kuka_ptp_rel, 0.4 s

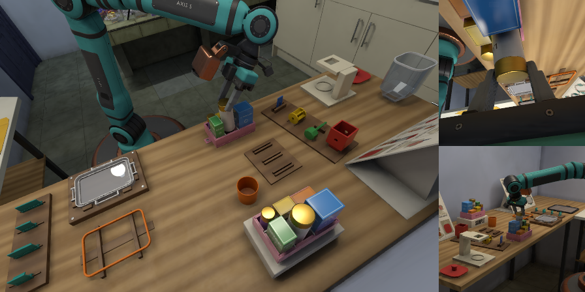R joints -45 6 98 -23 100 136, 525 338 949, -1 -54 -84, 100 -1 0, 42. Camera 1004 114 1361, -61 24 -76, 46 88 -10

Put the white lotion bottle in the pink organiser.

PTP_REL {A1 -0.46, A2 0.73, A3 -0.05, A4 -0.86, A5 0.79, A6 0.44}
GRIP(31.8)
